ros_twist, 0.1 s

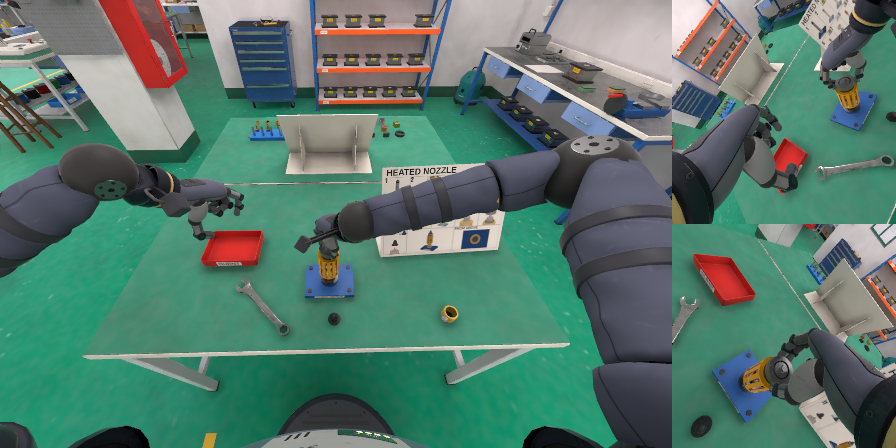R 497 20 182, 0 -1 -100, 89 46 0, 40, tips 16 20 124, 24 74 125, 7 74 125, -10 43 56, -22 42 51. L 466 238 308, 0 0 -100, -87 49 0, 38, tips 15 -10 114, 15 -83 115, 7 -44 74, -10 -40 66, -21 -39 60. Base. Head 0 48. Camera 129 0 685, 67 0 -74, 0 -100 0

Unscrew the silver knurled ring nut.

right_twist: {linear: {x: 0.000, y: 0.000, z: 0.000}, angular: {x: -0.04, y: 0.06, z: 1.48}}
right_gripper: {position: 0.025}
right_thumb: {thumb_x: 0.000, thumb_y: 0.000, thumb_z: 0.000}
right_index: {index_x: 0.000, index_y: 0.000, index_z: 0.000}
right_middle: {middle_x: 0.000, middle_y: 0.000, middle_z: 0.000}
right_ring: {ring_x: 0.000, ring_y: 0.000, ring_z: 0.000}
right_little: {little_x: 0.000, little_y: 0.000, little_z: 0.000}
left_twist: {linear: {x: 0.000, y: 0.000, z: 0.000}, angular: {x: 0.00, y: 0.00, z: 0.00}}
left_gripper: {position: 0.038}
left_thumb: {thumb_x: 0.000, thumb_y: 0.000, thumb_z: 0.000}
left_index: {index_x: 0.000, index_y: 0.000, index_z: 0.000}
left_middle: {middle_x: 0.000, middle_y: 0.000, middle_z: 0.000}
left_ring: {ring_x: 0.000, ring_y: 0.000, ring_z: 0.000}
left_little: {little_x: 0.000, little_y: 0.000, little_z: 0.000}
cmd_vel: {linear: {x: 0.000, y: 0.000}, angular: {z: 0.00}}
head: {pan: 0.00, tilt: 0.00}
